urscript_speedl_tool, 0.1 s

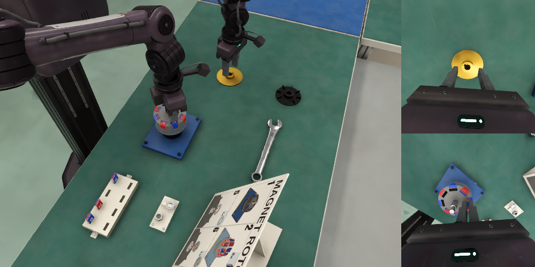R -83 683 533, -1 100 0, 39 0 -92, 4. L 90 766 800, 0 100 0, -57 0 -82, 48. Base. Camera 812, -1 82 57, 100 1 0

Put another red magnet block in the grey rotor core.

speedl(in_tool([-0.003, 0.001, 0.046, 0.00, 0.00, 0.00]), a=5) # right
rq_move(254) # right
speedl(in_tool([0.000, 0.000, 0.000, 0.00, 0.00, 0.00]), a=5) # left
rq_move(143) # left
set_base([0.000, 0.000, 0.00])
